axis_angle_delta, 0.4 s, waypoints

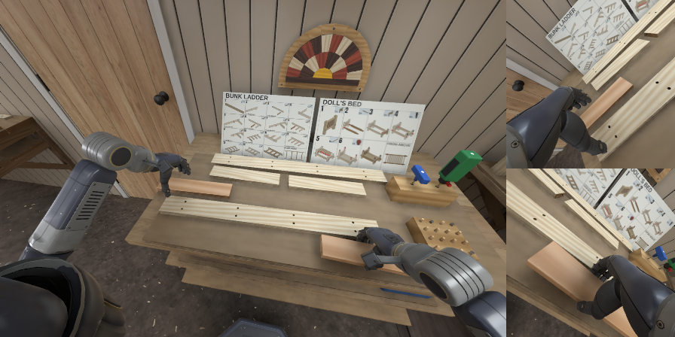R 378 -263 878, 0 0 -100, 100 6 0, 57, tips 16 12 125, 19 84 125, 4 83 125, -13 82 122, -27 79 109. L 463 327 976, 0 0 -100, -99 16 0, 86, tips 15 4 124, 21 -97 125, 4 -98 126, -13 -98 122, -27 -96 106. Base. Head 10 44. Camera 113 14 1418, 71 13 -69, 18 -98 0

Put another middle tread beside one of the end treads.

right position: 8.2 13.8 0.7; rotation: -0.37 -0.47 0.80 0.5; gripper: 4.2; thumb: 0.4 6.1 -2.8; index: 0.1 -3.7 -1.0; middle: 0.1 -2.1 -0.5; ring: 0.1 -0.9 -0.1; little: 0.0 0.0 0.0
left position: 0.0 0.0 -0.1; rotation: -0.88 0.48 -0.07 0.1; gripper: 8.7; thumb: 0.0 0.1 0.0; index: 0.0 0.0 0.0; middle: 0.0 0.0 0.0; ring: 0.0 0.0 0.0; little: 0.0 -0.2 0.0
base: 0.0 0.0 0.0
